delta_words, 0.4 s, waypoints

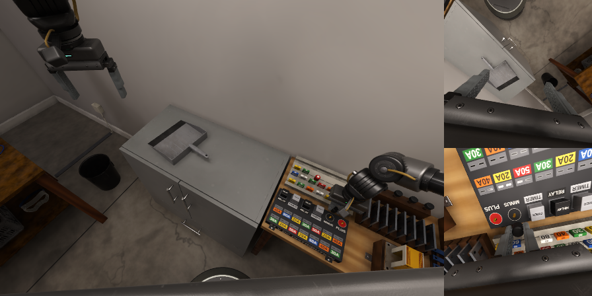R 437 731 273, 0 100 0, -86 0 50, 21. L -314 299 411, 0 100 0, -100 0 -5, 110. Base. Camera 806, 0 79 62, 100 0 0

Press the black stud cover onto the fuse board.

R left 4 down 13 near 16 tipaway 0 close 21 L right 0 B500500500
